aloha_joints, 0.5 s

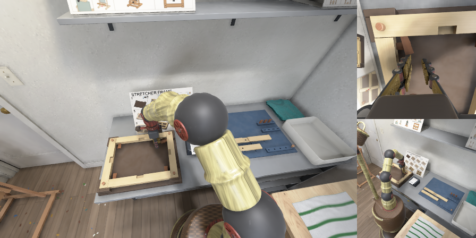R joints -34 18 26 90 -1 46 117, 513 327 865, 0 -1 -100, -99 -14 0, 26. Torso joints 126. Base. Camera 55 195 1615, 66 -1 -75, -1 -100 0
[-0.599, 0.310, 0.453, 1.576, -0.013, 0.804, 2.042, 0.20, 0.126, 0.000, 0.000, 0.000]

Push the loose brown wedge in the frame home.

[-0.572, 0.312, 0.450, 1.571, -0.010, 0.812, 2.013, 0.20, 0.126, 0.000, 0.000, 0.000]
